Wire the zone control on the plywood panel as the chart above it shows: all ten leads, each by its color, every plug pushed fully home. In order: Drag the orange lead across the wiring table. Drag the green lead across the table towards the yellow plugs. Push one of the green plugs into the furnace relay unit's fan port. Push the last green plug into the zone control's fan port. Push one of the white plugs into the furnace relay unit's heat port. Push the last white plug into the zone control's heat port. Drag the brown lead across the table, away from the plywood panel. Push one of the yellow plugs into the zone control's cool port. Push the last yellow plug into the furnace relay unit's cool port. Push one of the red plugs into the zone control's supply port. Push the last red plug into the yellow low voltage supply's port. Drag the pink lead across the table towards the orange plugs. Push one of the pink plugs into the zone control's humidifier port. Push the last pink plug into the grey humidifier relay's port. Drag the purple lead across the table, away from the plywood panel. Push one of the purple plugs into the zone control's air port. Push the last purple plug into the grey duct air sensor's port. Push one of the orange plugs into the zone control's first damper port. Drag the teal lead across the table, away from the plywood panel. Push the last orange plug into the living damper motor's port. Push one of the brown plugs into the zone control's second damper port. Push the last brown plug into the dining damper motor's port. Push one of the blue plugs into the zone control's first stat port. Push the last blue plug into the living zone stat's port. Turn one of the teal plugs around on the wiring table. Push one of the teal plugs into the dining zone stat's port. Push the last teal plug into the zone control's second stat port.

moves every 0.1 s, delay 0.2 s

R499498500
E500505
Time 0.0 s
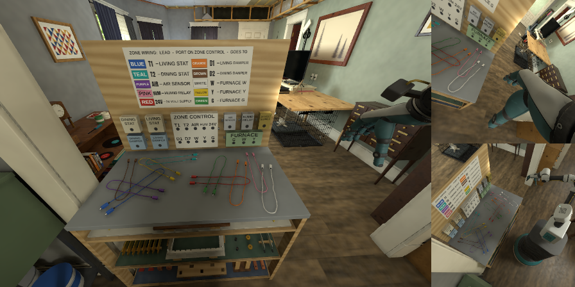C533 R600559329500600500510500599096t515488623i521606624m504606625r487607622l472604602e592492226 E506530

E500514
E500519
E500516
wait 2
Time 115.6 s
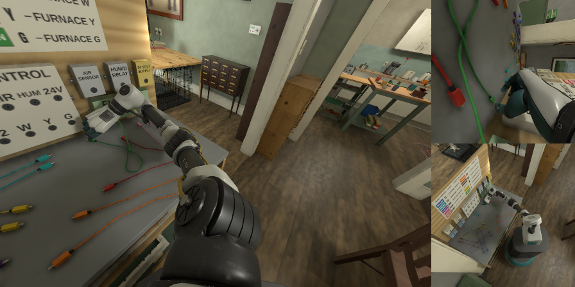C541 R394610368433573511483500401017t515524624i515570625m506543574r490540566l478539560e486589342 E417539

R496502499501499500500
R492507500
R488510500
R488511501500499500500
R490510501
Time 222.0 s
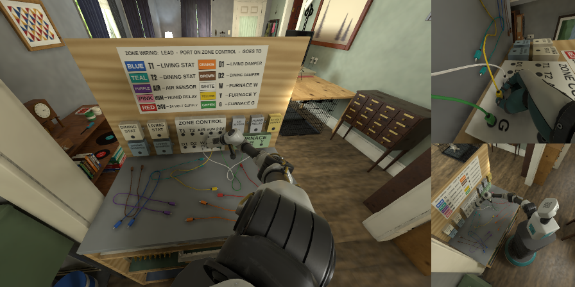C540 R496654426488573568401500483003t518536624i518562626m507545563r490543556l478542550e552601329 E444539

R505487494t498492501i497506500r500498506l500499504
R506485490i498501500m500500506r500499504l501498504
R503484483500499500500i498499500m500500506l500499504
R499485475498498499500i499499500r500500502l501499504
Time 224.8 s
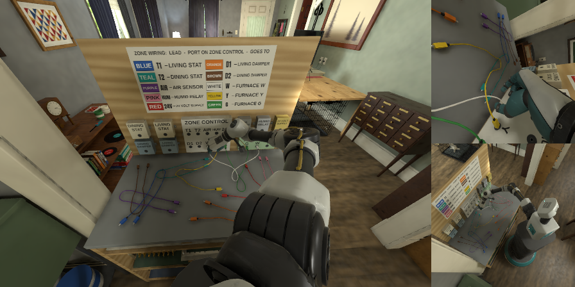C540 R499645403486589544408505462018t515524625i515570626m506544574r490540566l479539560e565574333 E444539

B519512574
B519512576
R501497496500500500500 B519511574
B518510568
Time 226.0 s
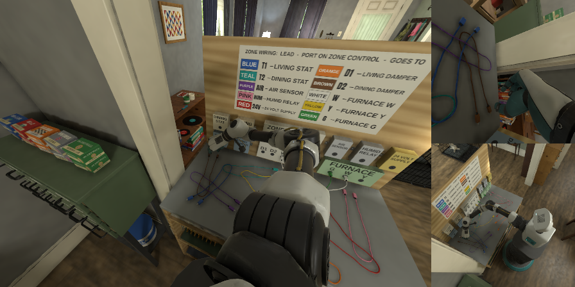C540 R501645403487589543408505462018t515524625i515570626m506544574r490540566l479539560e568575332 E444539

hold
E499500
E486500
E459500
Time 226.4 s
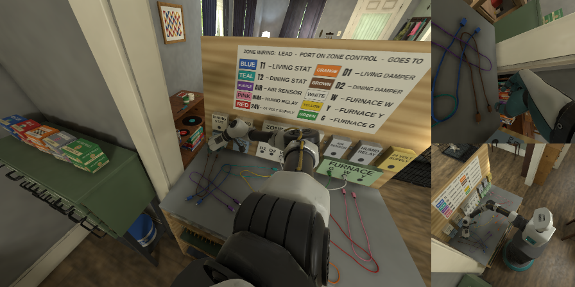C540 R500645403487589543408505462018t515524625i515570626m506544574r490540566l479539560e567575332 E444539

E428500
E408500
E408500
E430500
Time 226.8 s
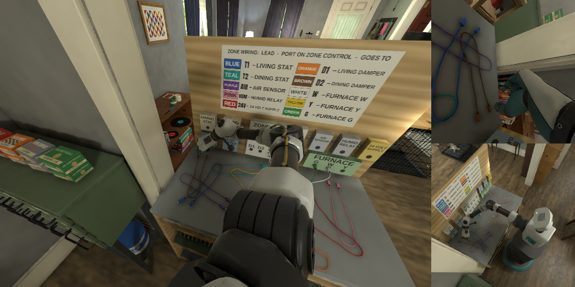C540 R478645402481589541413505450018t515524625i515570626m506544574r490540566l479539560e553575339 E437539

hold
hold
hold
hold
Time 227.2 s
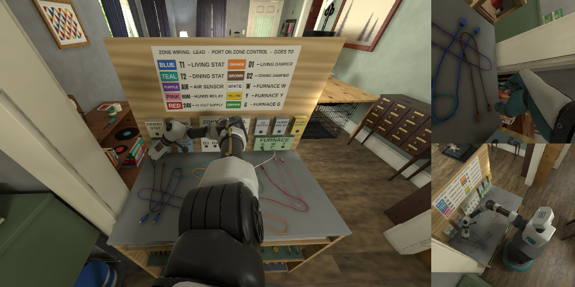C540 R422645385469589533434505425018t515524625i515570626m506544574r490540566l479539560e514575350 E418539

hold
hold
R503499497
R512507494498497496500
R522516491495494492500
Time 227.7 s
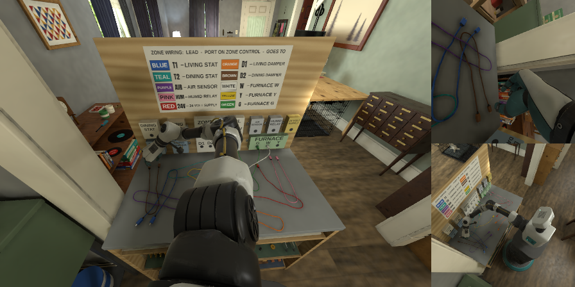C540 R419645383468589532435505424018t515524625i515570626m506544574r490540566l479539560e511575350 E417539

R532519488493492488500
R536517487493491485500
R539512486494491483500
R540509486494491483500
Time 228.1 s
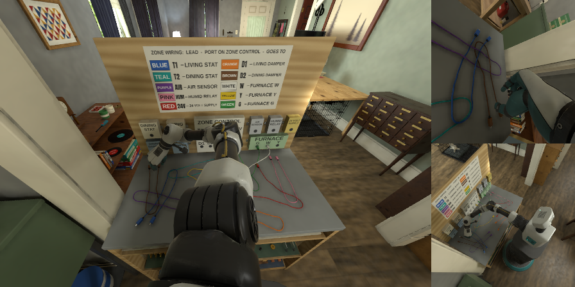C540 R428652380476594525442506419018t515524625i515570626m506544574r490540566l479539560e512579349 E417539

R540506485494491483500
R540504486494491483500
R540503486495491482500
R541502486495491482500
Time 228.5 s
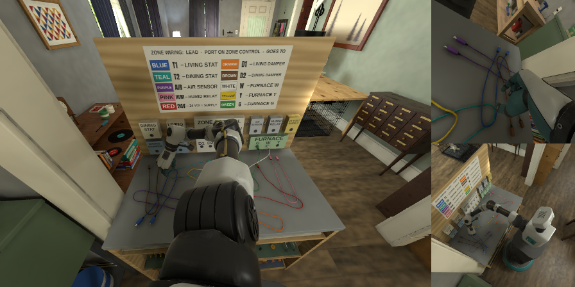C540 R443656375494599515454511412018t515524625i515570626m506544574r490540566l479539560e512577350 E417539

R542501486494491482500
R542499487494491482500
R543498487494491482500
R543497488495491482500
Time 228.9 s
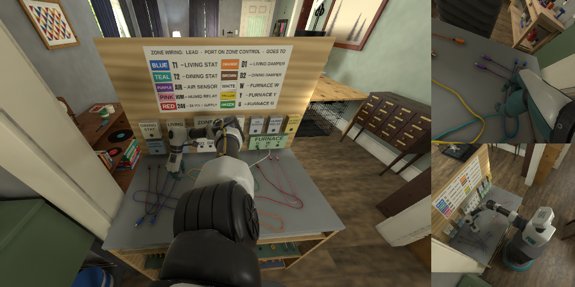C540 R459658370516598508468513406018t515524625i515570626m506544574r490540566l479539560e513575350 E417539

R542496488495491482500
R542495488494491482500
R542494488494492482500
R543495489494492482500
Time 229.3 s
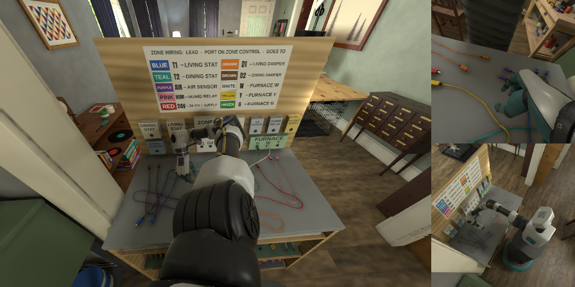C540 R475658366537593505482512402018t515524625i515570626m506544574r490540566l479539560e513574350 E417539

R544495490495492482500
R545497490494492483500
R547499492494492483500
R548504494494493484500
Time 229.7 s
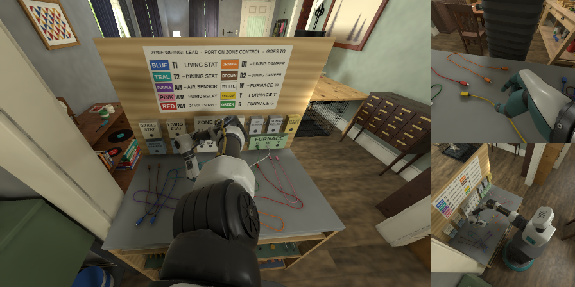C540 R492657363557582503495507400018t515524625i515570626m506544574r490540566l479539560e514574350 E417539

R543513497496496489500
R537521498
R527522499
R520517499
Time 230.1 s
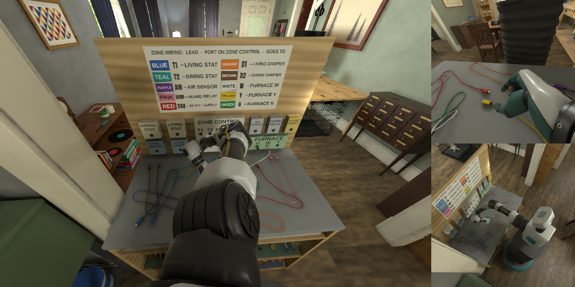C540 R510660362570571502503500400018t515524625i515570626m506544574r490540566l479539560e518579348 E417539

R511509498
hold
hold
hold
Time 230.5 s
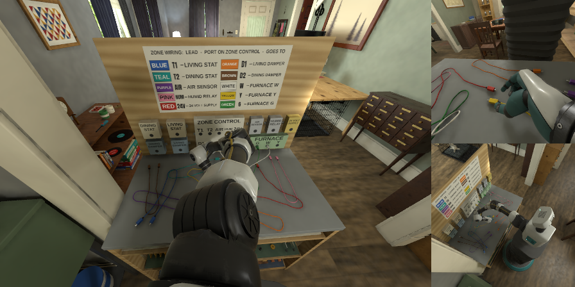C540 R517666362570571502503500400018t515524625i515570626m506544574r490540566l479539560e521585346 E417539

hold
hold
hold
R498498500
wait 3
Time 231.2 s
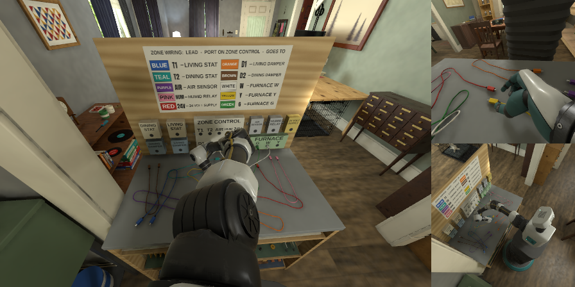C540 R517666362570571502503500400018t515524625i515570626m506544574r490540566l479539560e521585345 E417539

R504501499500499499500
R508506499
R512509499500499499500
R511510499500499500500
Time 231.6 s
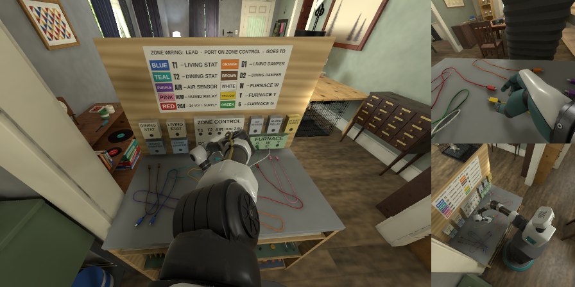C540 R517667362571571503504500400018t515524625i515570626m506544574r490540566l479539560e521586345 E417539

R510510500
R507511499
R505509499
R502507498
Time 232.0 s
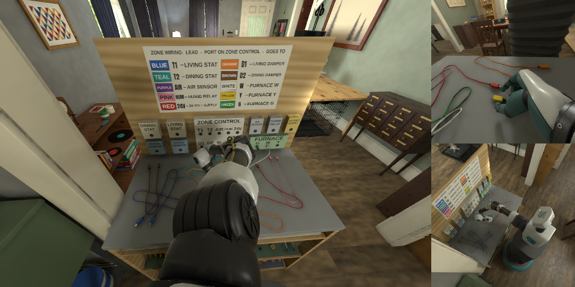C540 R522672363571571503505500400018t515524625i515570626m506544574r490540566l479539560e522590343 E417539

R501503499
R500501498
hold
hold
